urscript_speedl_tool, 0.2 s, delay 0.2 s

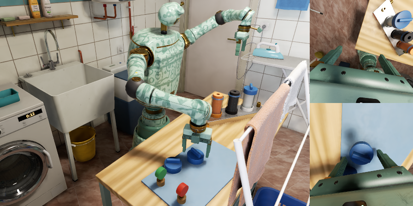R 170 639 742, 1 100 0, 93 0 -37, 89. L 522 371 1352, 0 100 0, -58 0 -82, 110. Base. Camera 1539, 0 47 88, 100 1 0

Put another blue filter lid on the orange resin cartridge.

speedl(in_tool([-0.002, 0.002, 0.026, 0.00, 0.00, 0.00]), a=5) # right
rq_move(49) # right
speedl(in_tool([0.000, 0.000, 0.000, 0.00, 0.00, 0.00]), a=5) # left
rq_move(0) # left
set_base([0.000, 0.000, 0.00])
